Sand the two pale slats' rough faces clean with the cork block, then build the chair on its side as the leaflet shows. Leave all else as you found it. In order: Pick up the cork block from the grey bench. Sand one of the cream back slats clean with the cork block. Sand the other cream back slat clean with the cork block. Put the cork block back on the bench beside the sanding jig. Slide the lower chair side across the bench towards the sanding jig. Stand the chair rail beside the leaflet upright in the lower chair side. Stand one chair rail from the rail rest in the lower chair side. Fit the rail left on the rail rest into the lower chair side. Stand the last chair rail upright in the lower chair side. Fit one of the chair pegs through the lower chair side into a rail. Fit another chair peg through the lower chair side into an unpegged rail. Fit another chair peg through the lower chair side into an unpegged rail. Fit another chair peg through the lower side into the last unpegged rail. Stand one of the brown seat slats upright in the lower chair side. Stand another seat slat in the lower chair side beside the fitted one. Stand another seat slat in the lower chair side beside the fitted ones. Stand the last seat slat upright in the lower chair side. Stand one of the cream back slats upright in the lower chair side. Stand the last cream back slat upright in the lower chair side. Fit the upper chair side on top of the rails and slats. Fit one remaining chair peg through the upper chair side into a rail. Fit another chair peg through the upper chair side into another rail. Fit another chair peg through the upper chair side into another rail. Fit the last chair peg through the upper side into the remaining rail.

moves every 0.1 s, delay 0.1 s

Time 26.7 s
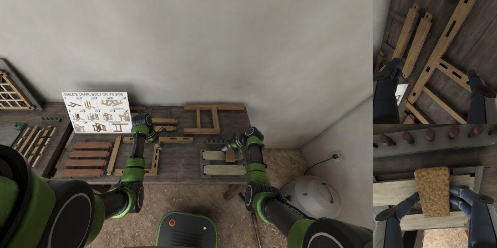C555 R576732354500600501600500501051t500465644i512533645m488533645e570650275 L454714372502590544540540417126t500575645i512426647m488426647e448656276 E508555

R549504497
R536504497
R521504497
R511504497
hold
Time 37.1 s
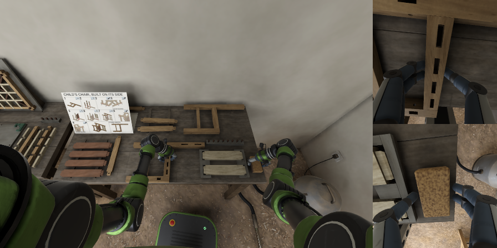C555 R610738339499600500600501501068t500457646i512542647m488542647e583647273 L471738346499600500600501501030t500524644i512476646m488476646e448658262 E508555

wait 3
Lt500479492i500519494m500520494
Lt500493498i500507499m500507499
Lt500501500i500499500m500499500
Lt500502500i500498500m500498500
Lt500503500i500497500m500497500
Lt500503500i500496500m500496500
Lt500506501i500494500m500494500
hold
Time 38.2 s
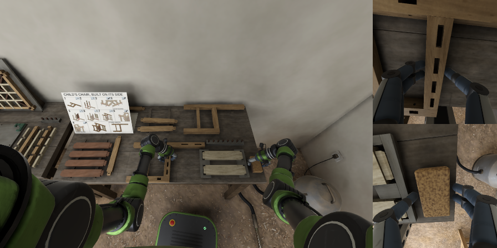C555 R610738339499600500600501501068t500457646i512542647m488542647e583647274 L471737346500600500600500501041t500529645i512471647m488471647e448658263 E508555

hold
Lt500502500
hold
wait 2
R499487499500500499500 L500486499
R502476498 L497474500
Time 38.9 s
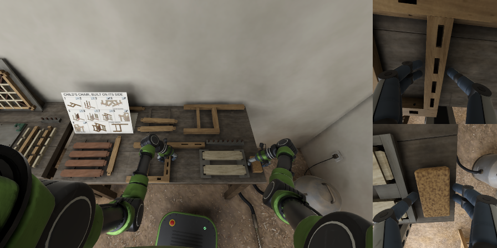C555 R610737339499600500600501501068t500457646i512542647m488542647e583647273 L471737346500600500600500501048t500533645i512468647m488468647e448658262 E508555

R519472496 L482469508501500501500
R539477493 L464475516502498502500
R557486492 L450483523504496506500
R562493491 L445488526506493509500
R546497493 L443491527508491512500
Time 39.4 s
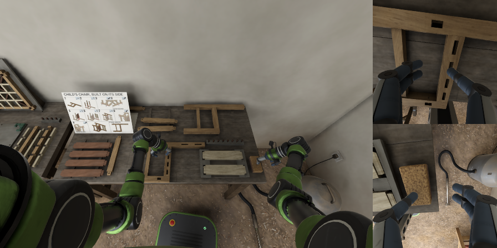C555 R628729337500600500600500501068t500457646i512542647m488542647e591644275 L454727354493600505600507506048t500533645i512468647m488468647e447658264 E508555

L442493527509491513500
L441493527509491513500
R500498498500500499500 L441493526508491513500
L441493526508491513500
L446494526508491513500
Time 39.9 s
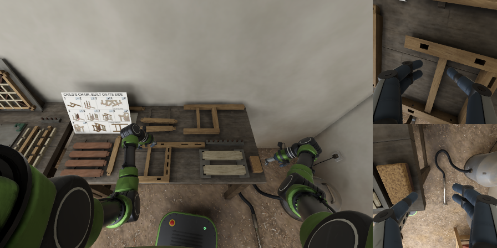C555 R632729336500600500600500501068t500457646i512542647m488542647e595641277 L432724365476596514596521519048t500533645i512468647m488468647e444657269 E508555

L462495518506494510500
L480497509
hold
hold
hold
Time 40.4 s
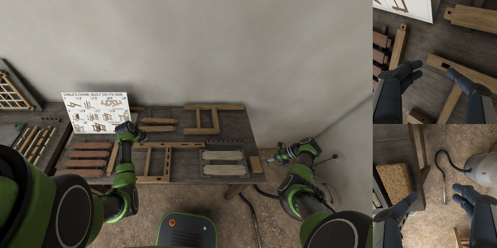C555 R632729336500600500600500501068t500457646i512542647m488542647e595641277 L422723370467593517592529526048t500533645i512468647m488468647e443656271 E508555

hold
hold
hold
L500501499
hold
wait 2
